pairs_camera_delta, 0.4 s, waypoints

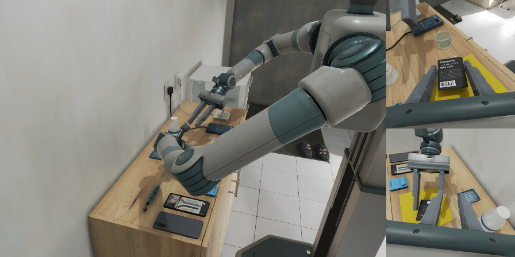R 4 -25 1232, -60 76 -26, -71 -35 61, 34. L 29 102 1229, 51 18 84, 76 36 -54, 62. Base. Camera 726, 3 -88 -47

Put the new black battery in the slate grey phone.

R: position x=+0 y=+0 z=+0 | L: position x=+6 y=+9 z=-65 rotation rx=+11.6 ry=-21.0 rz=-16.2 grip=-5 | base forward=+0 left=+0 turn_left=+0.0
